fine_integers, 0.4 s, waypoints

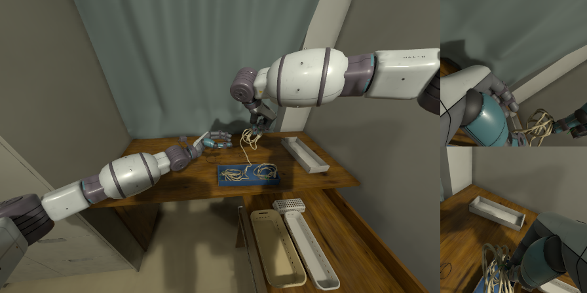R 768 -169 413, 21 11 -97, 13 -99 -8, 0, tips 18 50 153, 25 62 154, 9 56 79. L 767 -36 361, 0 -100 -5, -100 0 0, 40, tips 22 -28 153, 30 -88 155, 6 -88 154. Base. Head 0 36. Camera 173 0 750, 81 0 -58, 0 -100 0
76786,-16871,41305,-30235,-1917,-3267,0,1782,5006,15338,2543,6197,15420,858,5622,7896,76675,-3561,36057,12458,-12461,11914,4023,2174,-2751,15327,2990,-8839,15457,579,-8788,15433,0,0,0,17,6205

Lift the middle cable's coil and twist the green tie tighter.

76791,-16867,41314,-30233,-1916,-3269,0,2529,8104,13975,3088,3572,14122,857,5568,7886,76312,-4207,36196,12756,-12265,12195,4648,2174,-2352,15327,2990,-9239,15457,579,-9238,15433,0,13,3,17,6198
